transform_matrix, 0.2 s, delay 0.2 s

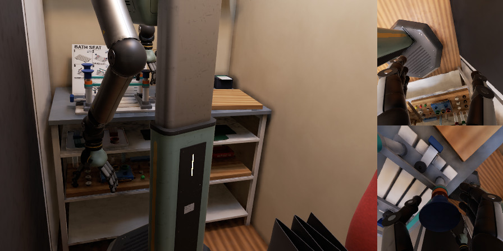R 396 -163 961, 1 -1 -100, -92 -40 0, 79, tips 0 -49 145, 23 47 147, 0 48 147, -23 47 146. L 75 251 670, 0 2 -100, 66 75 1, 126, tips 0 76 145, 23 -74 147, 0 -74 147, -23 -74 147. Base. Camera -900 644 1301, 71 -61 -35, -63 -78 6
right matrix: 0.402 -0.916 0.006 0.396 -0.916 -0.402 -0.007 -0.163 0.008 -0.002 -1.000 0.961; gripper: 0.079; thumb: 0.000 -0.049 0.145; index: 0.023 0.047 0.147; middle: 0.000 0.048 0.147; ring: -0.023 0.047 0.146
left matrix: -0.748 0.664 -0.003 0.075 0.664 0.748 0.023 0.251 0.018 0.015 -1.000 0.670; gripper: 0.126; thumb: 0.000 0.076 0.145; index: 0.023 -0.074 0.147; middle: 0.000 -0.074 0.147; ring: -0.023 -0.074 0.147
base: 0.000 0.000 0.000

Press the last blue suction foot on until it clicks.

right matrix: 0.402 -0.915 0.009 0.395 -0.916 -0.402 -0.005 -0.163 0.008 -0.006 -1.000 0.951
left matrix: -0.748 0.664 -0.003 0.075 0.664 0.748 0.024 0.251 0.018 0.016 -1.000 0.670
